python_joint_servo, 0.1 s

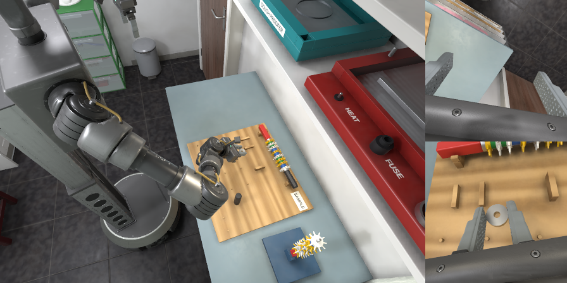R joints 45 49 -94 99 14 -54 -94, 573 -326 73, 76 -8 -64, -11 -99 0, 29. L joints 150 28 -119 137 -53 37 -162, 350 191 493, 0 0 -100, 0 100 0, 110. Torso joints 928. Base. Camera 144 -731 1017, 30 46 -83, 84 -54 1
right.servo_j([0.780, 0.851, -1.644, 1.720, 0.246, -0.942, -1.644])
right.gripper.move(0.029)
left.servo_j([2.616, 0.490, -2.074, 2.387, -0.926, 0.652, -2.832])
left.gripper.move(0.110)
torso.move(0.928)
base.move(0.000, 0.000, 0.000)

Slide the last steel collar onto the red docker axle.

right.servo_j([0.801, 0.991, -1.615, 1.813, 0.186, -0.898, -1.615])
right.gripper.move(0.001)
